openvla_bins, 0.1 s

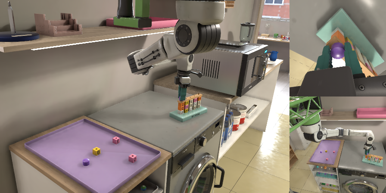R 205 3 1417, -3 93 35, -16 -35 92, 26. Base. Camera 624, 3 -93 -35

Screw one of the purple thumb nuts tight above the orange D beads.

128 128 128 128 128 128 37 128 128 128
